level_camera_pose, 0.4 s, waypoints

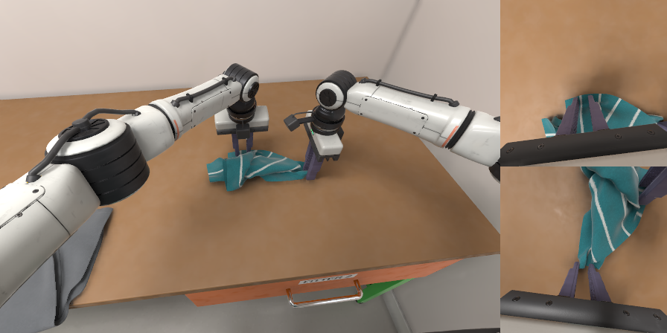R 167 513 406, 0 100 1, -11 -1 99, 23. L -22 510 484, -1 98 19, 99 -1 11, 23. Base. Head -5 50. Camera 1327, 0 77 64, 100 0 0
R542628352500600501489499599023 L494627371499598519599499511023 B500500500 E500500

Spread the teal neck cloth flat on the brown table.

R542629351500600500490500599014 L494629371497598519599501511017
